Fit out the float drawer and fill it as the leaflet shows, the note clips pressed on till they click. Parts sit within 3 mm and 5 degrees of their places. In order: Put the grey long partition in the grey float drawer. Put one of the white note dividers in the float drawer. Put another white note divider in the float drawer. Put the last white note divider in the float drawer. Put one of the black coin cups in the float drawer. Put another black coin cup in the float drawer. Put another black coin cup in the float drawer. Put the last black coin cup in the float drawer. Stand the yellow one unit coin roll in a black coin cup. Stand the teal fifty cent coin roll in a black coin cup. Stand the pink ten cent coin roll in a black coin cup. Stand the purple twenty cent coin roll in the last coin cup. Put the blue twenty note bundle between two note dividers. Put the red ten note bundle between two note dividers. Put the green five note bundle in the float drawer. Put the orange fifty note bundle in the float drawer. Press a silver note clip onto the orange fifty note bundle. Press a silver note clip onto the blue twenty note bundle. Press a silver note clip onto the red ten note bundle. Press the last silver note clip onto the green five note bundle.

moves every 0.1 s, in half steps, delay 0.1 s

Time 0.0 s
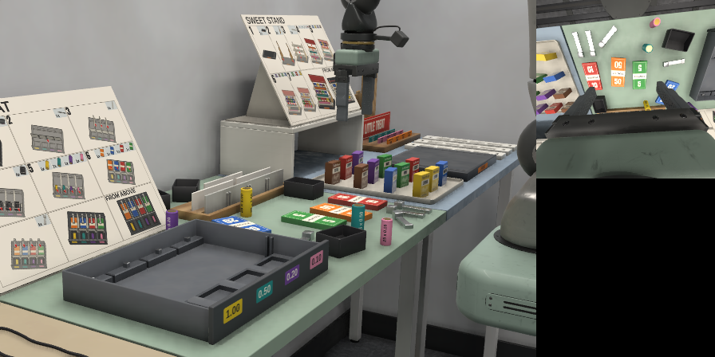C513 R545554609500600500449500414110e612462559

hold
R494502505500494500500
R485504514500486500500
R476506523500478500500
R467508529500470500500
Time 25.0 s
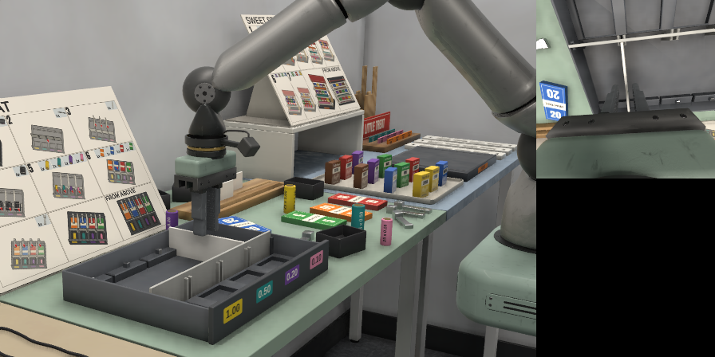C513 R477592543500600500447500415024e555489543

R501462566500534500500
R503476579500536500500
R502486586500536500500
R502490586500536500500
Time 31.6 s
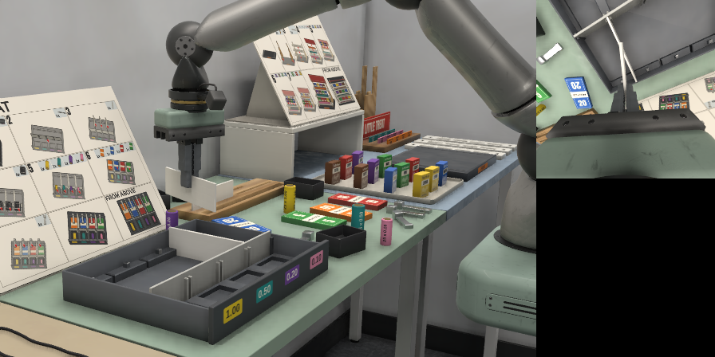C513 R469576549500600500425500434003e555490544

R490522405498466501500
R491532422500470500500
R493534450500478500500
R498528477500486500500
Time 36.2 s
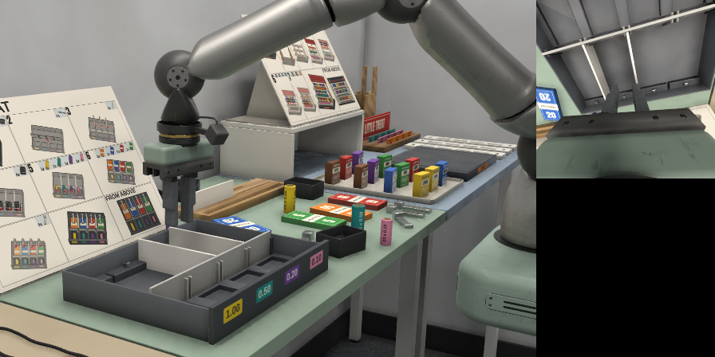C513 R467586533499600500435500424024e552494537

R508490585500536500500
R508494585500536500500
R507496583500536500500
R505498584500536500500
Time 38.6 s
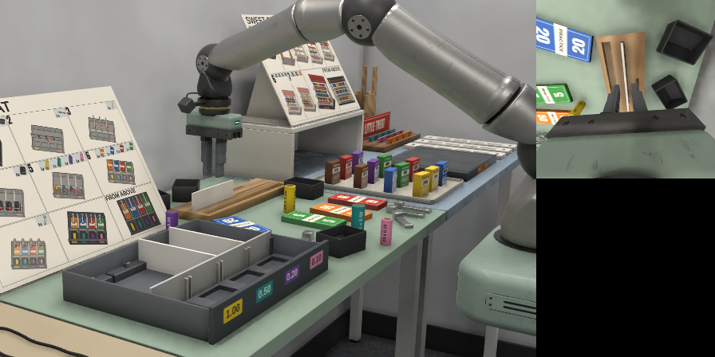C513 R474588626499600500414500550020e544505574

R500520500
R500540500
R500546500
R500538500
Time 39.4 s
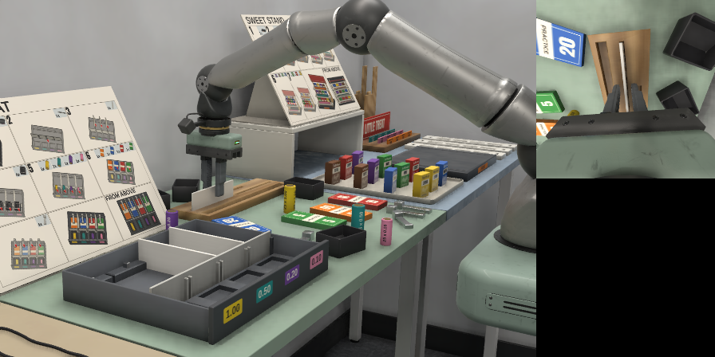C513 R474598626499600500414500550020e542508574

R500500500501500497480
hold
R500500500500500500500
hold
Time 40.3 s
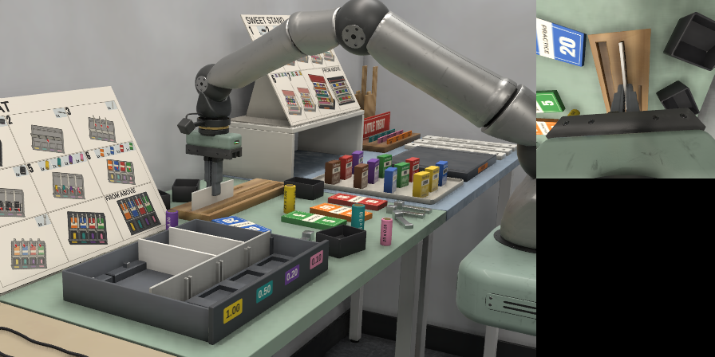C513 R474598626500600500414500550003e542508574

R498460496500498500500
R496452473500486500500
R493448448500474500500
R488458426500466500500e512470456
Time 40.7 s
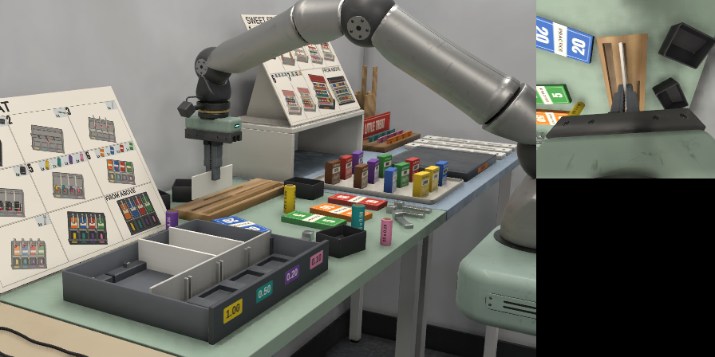C513 R474588623500600500411500546003e545504573

R485474409500464500500
R484486403500464500500
R486492402500464500500
R485496401499464498500
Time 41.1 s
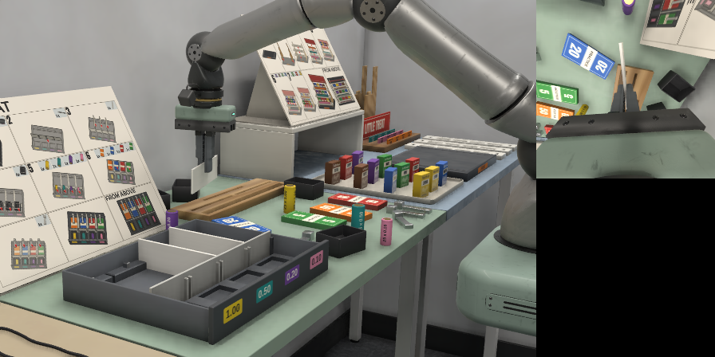C513 R471582604500600500402499521003e547498562

R483498401499464498500
R484498403500464500500
R486500402500464500500
R485500401500464500500
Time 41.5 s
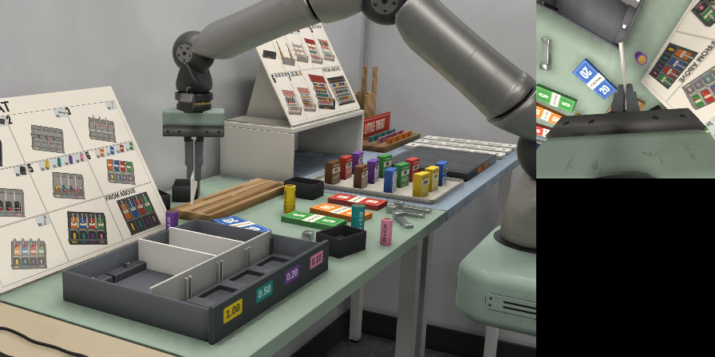C513 R467581582500600500400500493003e549495554

R483500401500464500500
R484500403500464500500
R486500402498466501500
R486500402498466501500
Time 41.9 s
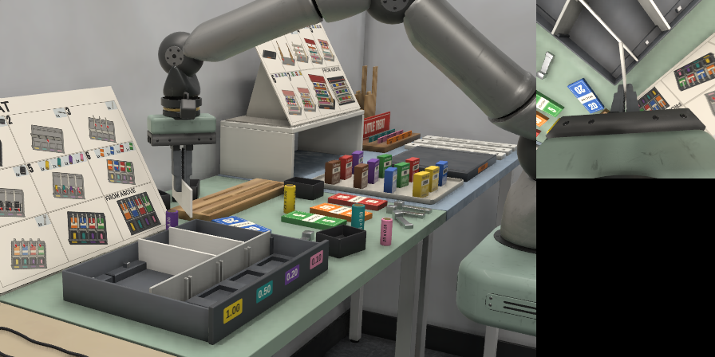C513 R464581560500600500406500465003e549495546

R483500401500464500500
R484502403500464500500
R486502402500464500500
R485502401500464500500
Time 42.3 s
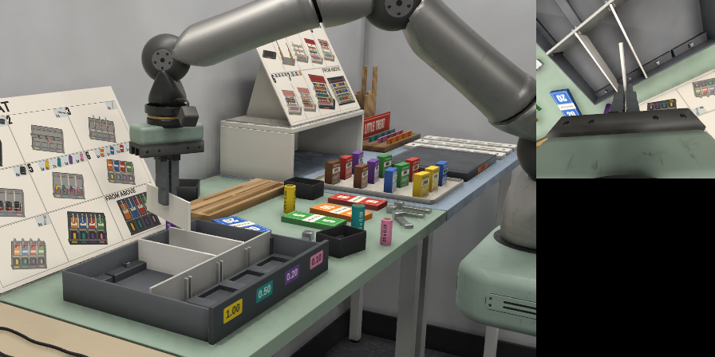C513 R461581538500600500420500441003e548498538

R482506404500464500500
R485510409500466500500
R488514419498470501500
R492516442498478501500
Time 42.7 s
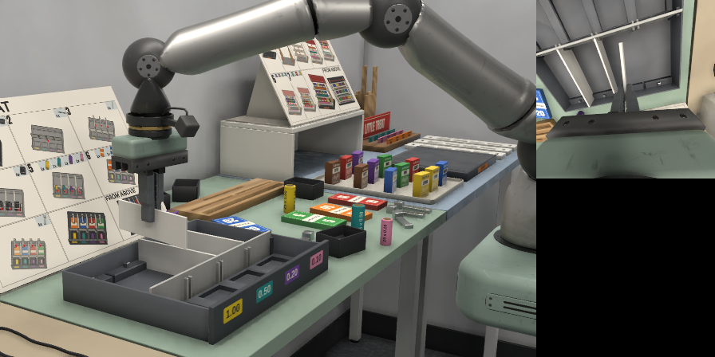C513 R458582517500600500439500421003e545505531

R495516467500486500500
R498510486500492500500
R498504496
hold
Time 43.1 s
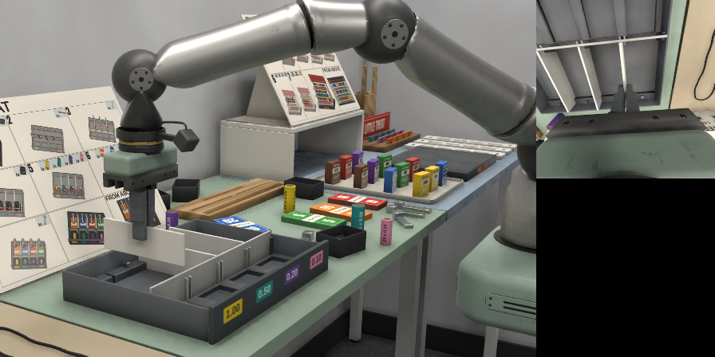C513 R456586508500600500449500414003e543509527

hold
hold
R500502500
R500506500
R502510499
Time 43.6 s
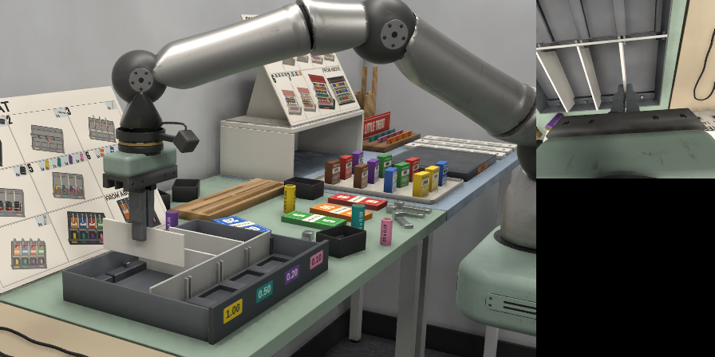C513 R456586508500600500449500414003e543509527

R502512499
R500512500
R501512502
R501510502
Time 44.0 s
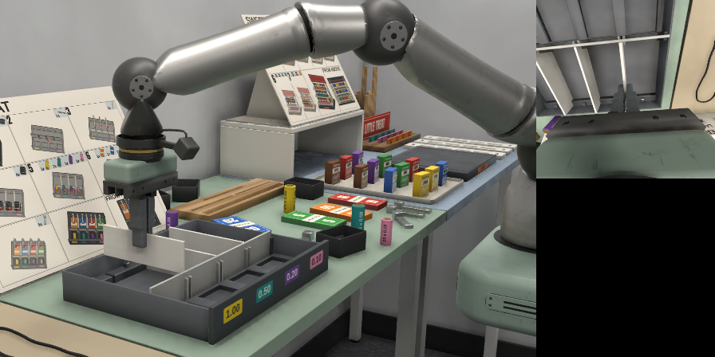C513 R456588508500600500449500414003e543510527

R500510500
R500512500
R500512500
R500510500
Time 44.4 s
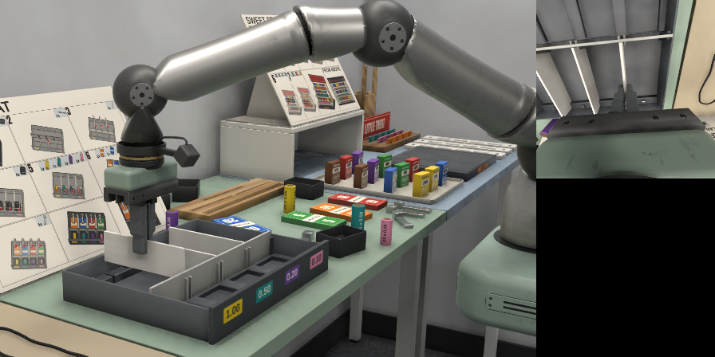C513 R456591508500600500449500414003e542510527

R500512500
R500512500
R500510500
R500510500
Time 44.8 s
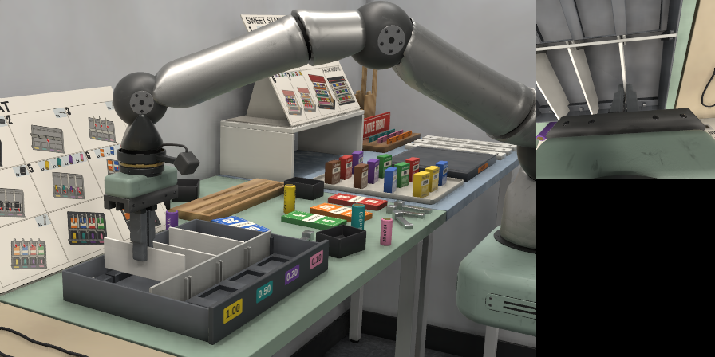C513 R456594508500600500449500414003e542511527

R500510500
R500510500
R500512500
R500512500
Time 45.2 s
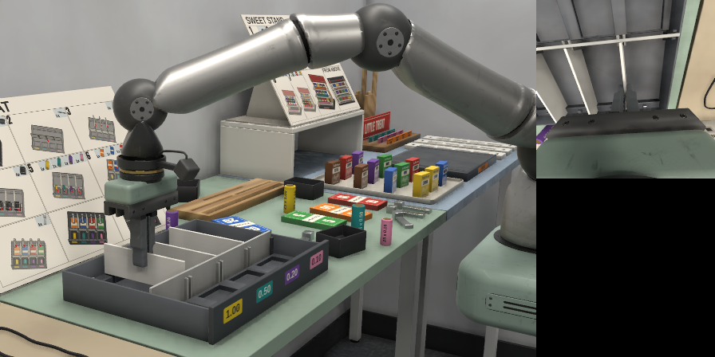C513 R456596508500600500449500414003e541512527

R500510500
R500510500
R500512500
R500508500
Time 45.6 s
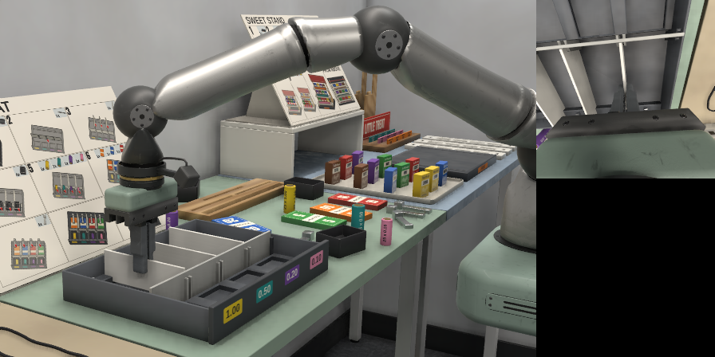C513 R456599508500600500449500414003e541513527

hold
R500502500
hold
R500502500500500500521
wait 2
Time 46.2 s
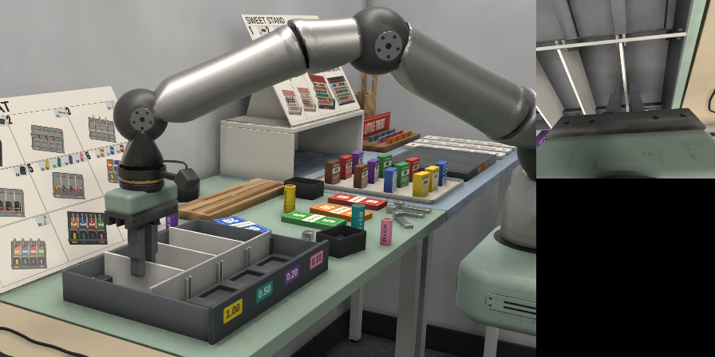C513 R456599508500600500449500414024e541513527

hold
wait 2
R500474500
R502448504
R511438528
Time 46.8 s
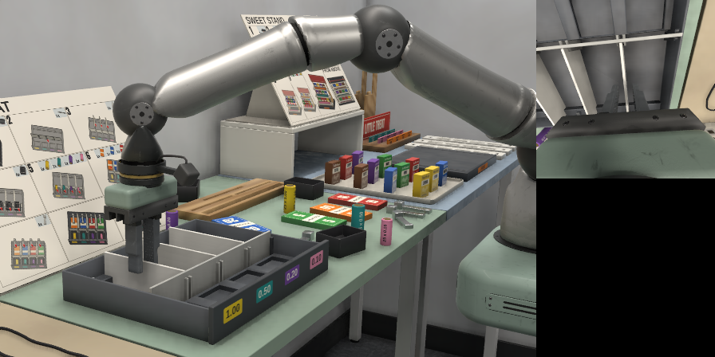C513 R456595508500600500449500414024e541513527

R522444554
R532458576e535438527
R541474589e538438533
R543486597
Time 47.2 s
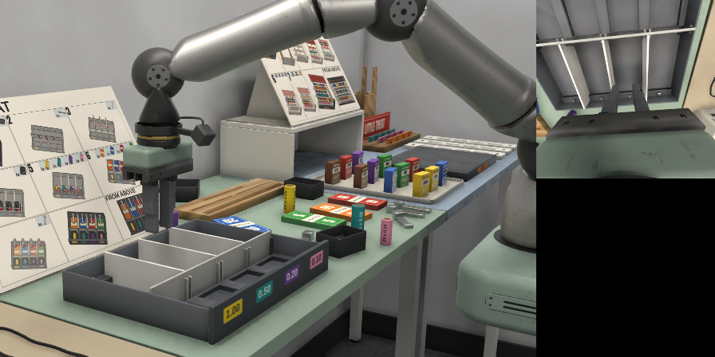C513 R461585519500600500449500414024e547501532

R542492600
R543496597
R543498597
R543500597
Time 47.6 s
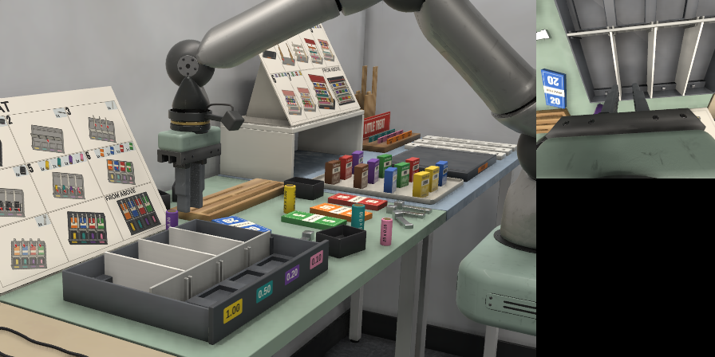C513 R472583543500600500449500414024e554490541

R543500597500502500500
R543500597
R543500597
R543500597
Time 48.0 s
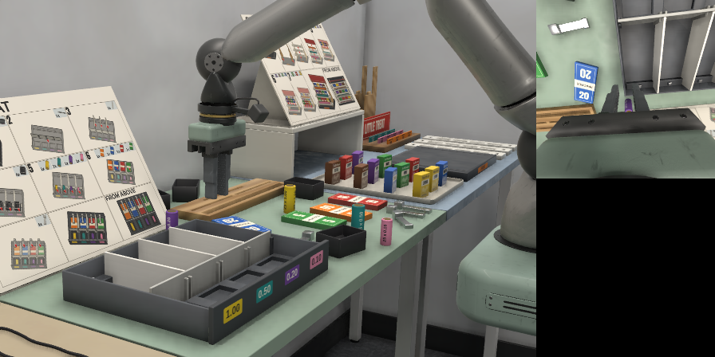C513 R481583565499600499449499414024e560484551

R543500599502500499497
R543500599502500499497
R543498597
R541500598
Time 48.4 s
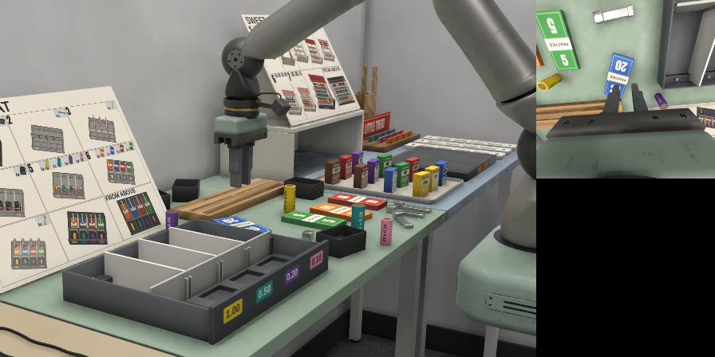C513 R491583587500600500449500414021e565480560

R541500598
R543500597
R543500597
R543500599
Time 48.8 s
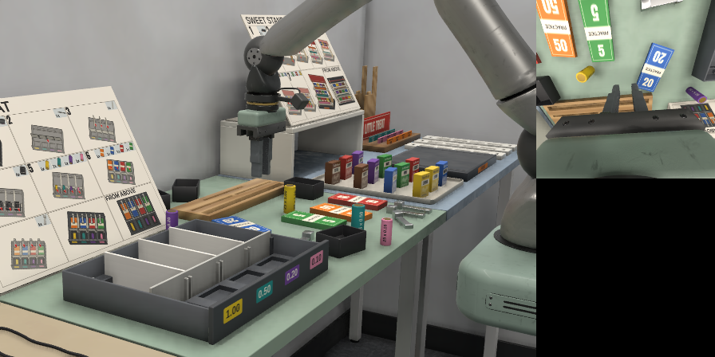C513 R500583609500600500449500414021e568480569

R543500597
R543502597
R542504600500502500500e499516540
R543510597
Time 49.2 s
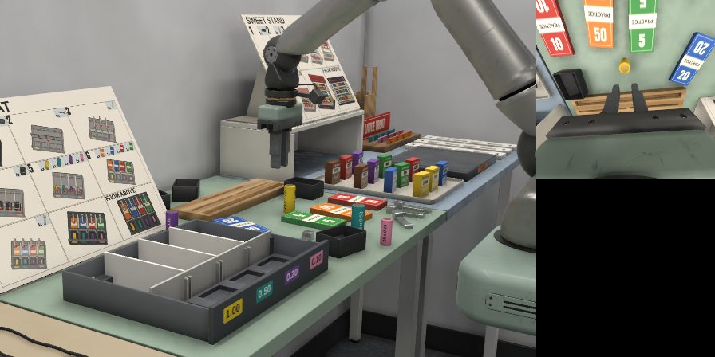C513 R510583631500600500449500414021e570481578

R541514594
R537524586
R531532574
R520534546
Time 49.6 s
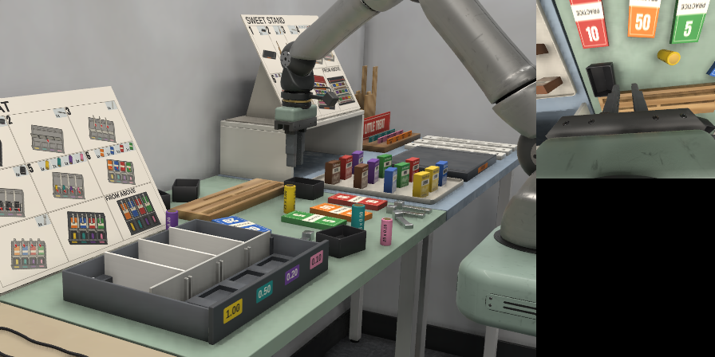C513 R518588652500600499448499414021e570486589

R510528520
R503516505
R501506502
hold
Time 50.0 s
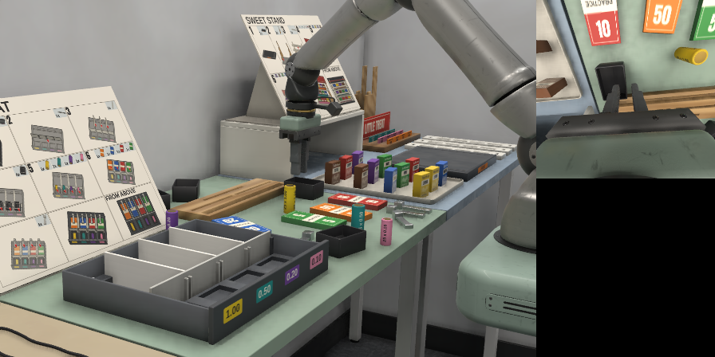C513 R520593656500600500448500415021e569489594

hold
R500518500
R500538500500498500500
R500542500
R500532500500498500500
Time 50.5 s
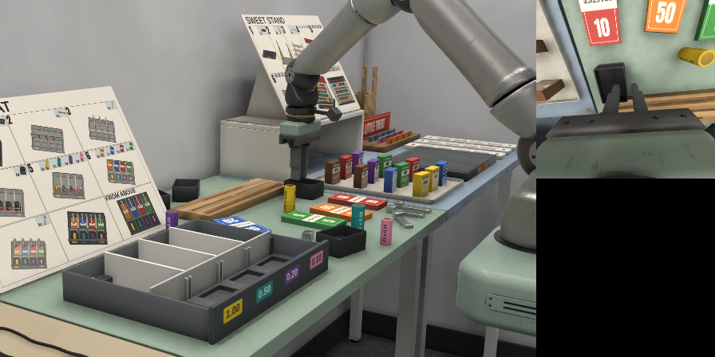C513 R520597656500600500449500414021e567491595

R500520500
R500510500
hold
hold
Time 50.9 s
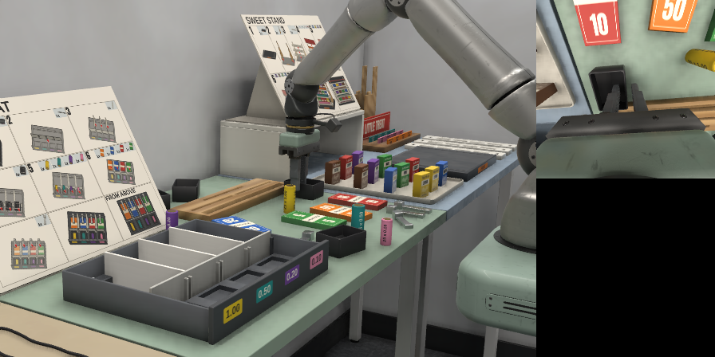C513 R520602656500600500449500414021e566493596

R500500500500500500479
hold
hold
hold
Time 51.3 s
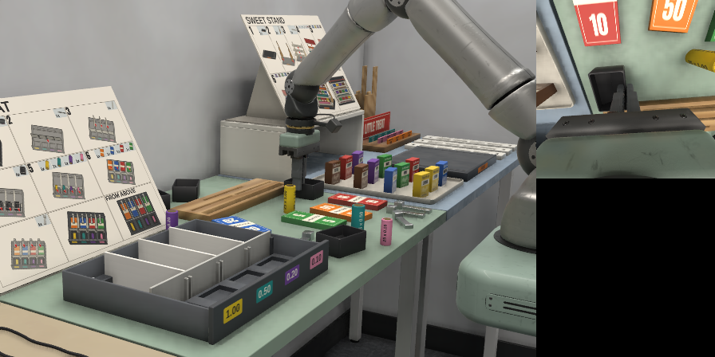C513 R520602656500600500449500414002e566493596

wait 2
R500492500
R501480497
R498454486
R496432469
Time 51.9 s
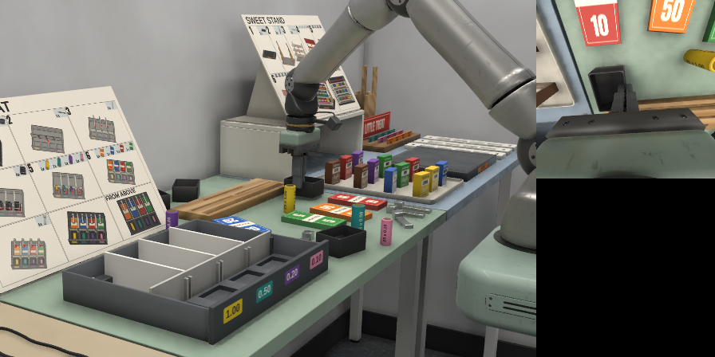C513 R520600656500600500449500414002e567492596

R494434443
R491448422
R489464408
R488476401
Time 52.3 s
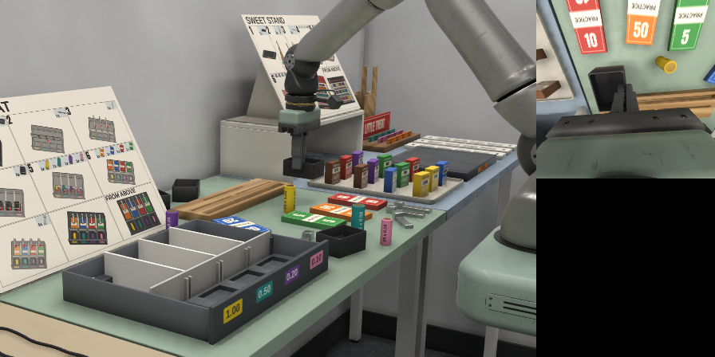C513 R519586644499600500449500414002e572483586

R488488401
R490494401
R489496399
R489498399
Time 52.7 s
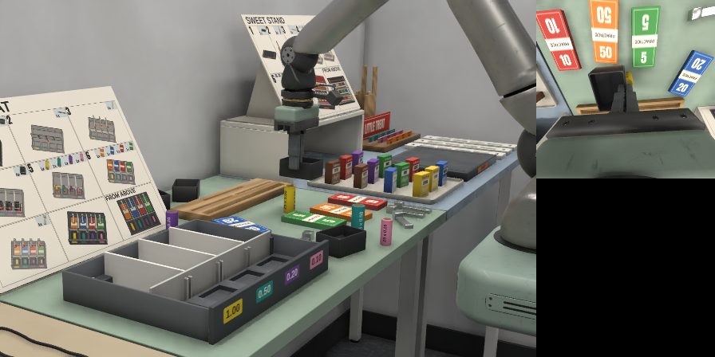C513 R517583622500600500449500414002e576476574

R487500400
R487500400
R489500399
R489500399
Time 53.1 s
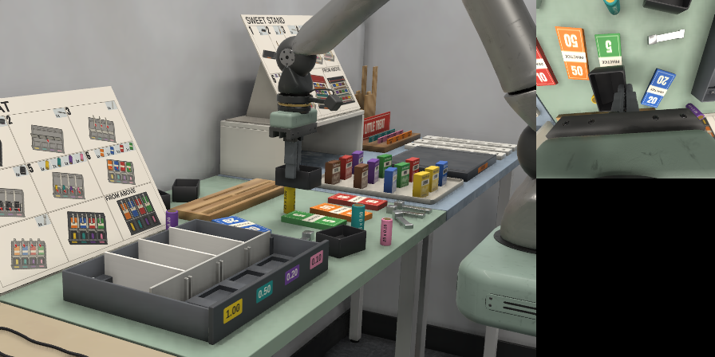C513 R514583599500600500449500414002e580472564

R489500399
R488500401
R487498400
R489500399
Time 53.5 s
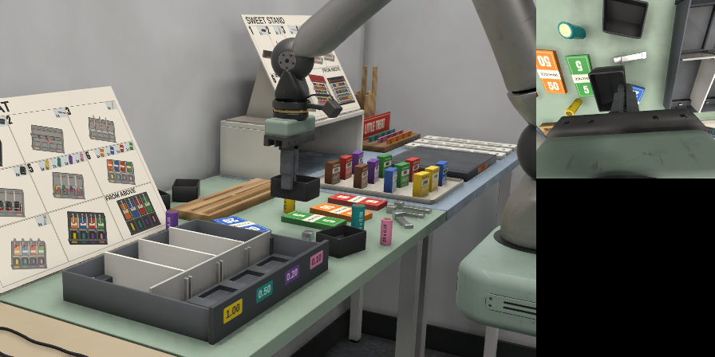C513 R512583579500600500449500414002e582471557

R489502399
R487502400e493502463
R488502401
R490506401
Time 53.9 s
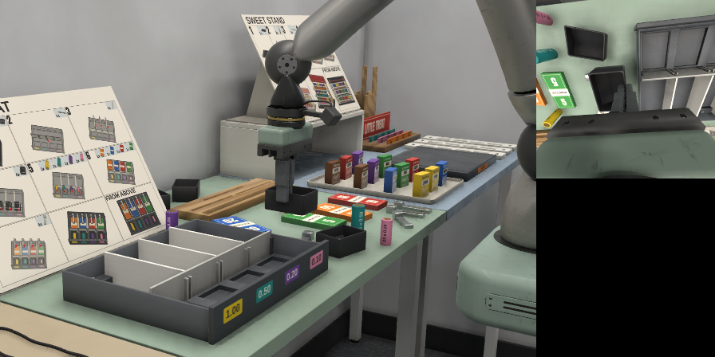C513 R509583554500600500449500414002e582470549

R489510408
R489512418
R494516443
R497516466
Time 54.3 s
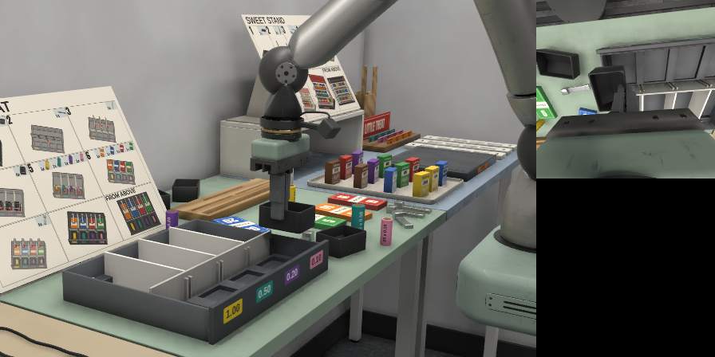C513 R507585533500600500449500414002e579472542

R498510486
hold
hold
hold
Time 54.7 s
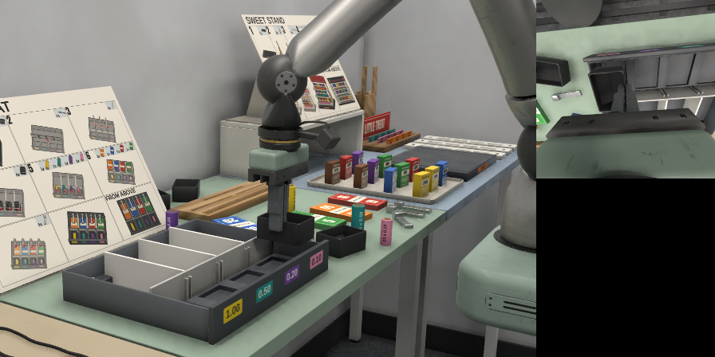C513 R506587529500600500449500414002e577473540

R501514502
R501528502
R500536500
R502538499
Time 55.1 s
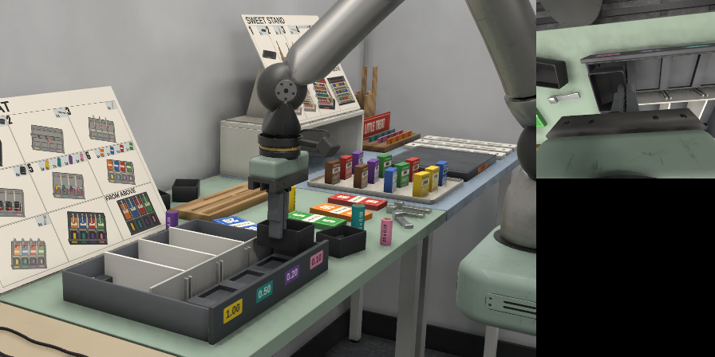C513 R506591529500600500449500414002e575474540

R500534500
R500528500
R500520500
R500514500
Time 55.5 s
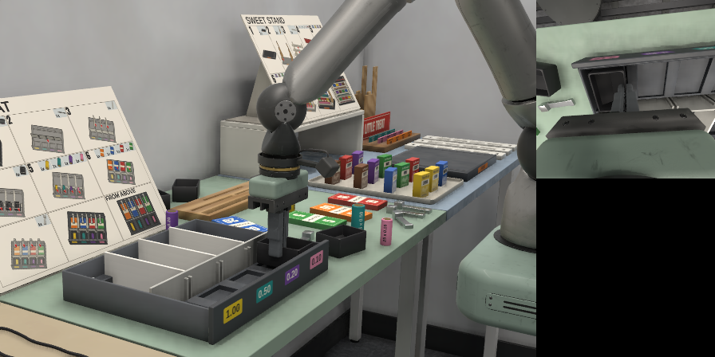C513 R506599529500600500449500414002e571477539

R500510500
R500508500
hold
R500502500
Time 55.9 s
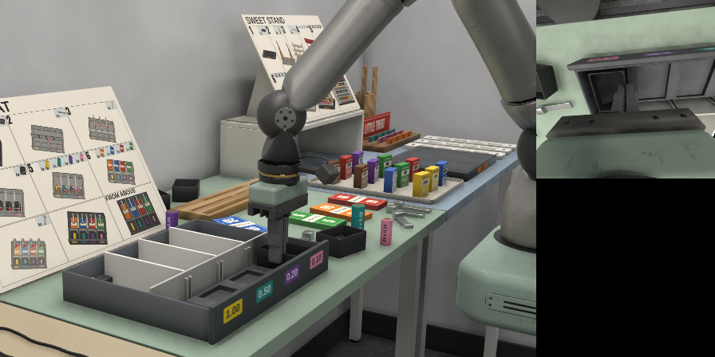C513 R506601529500600500449500414002e570478539

hold
hold
R500500500499500498514
hold
hold
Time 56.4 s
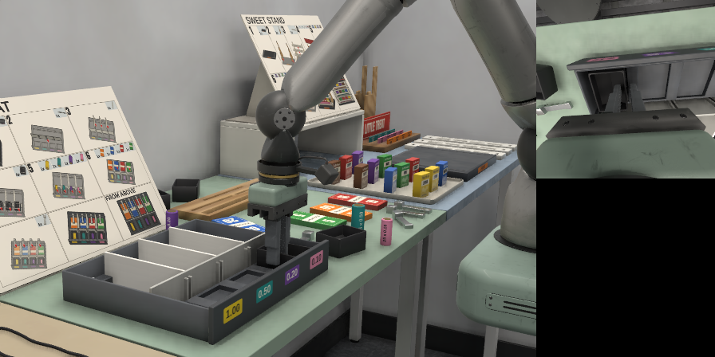C513 R506601529500600500449500414016e569478539

hold
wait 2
R500476500
R498454505
R489450532503508501500
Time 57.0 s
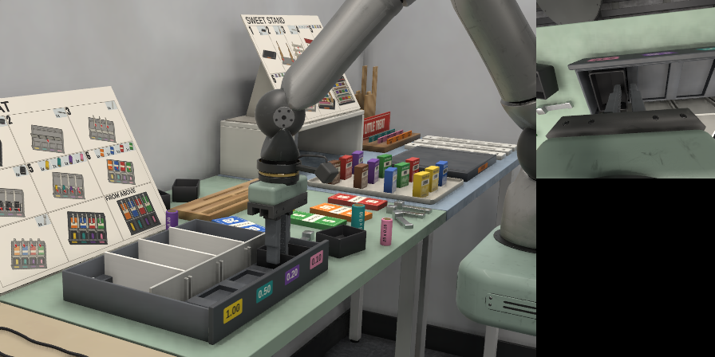C513 R506599529501600500449500414016e571477539

R477456562504518503500
R471470583504524503500
R467482593503524501500
R465492602504524500500
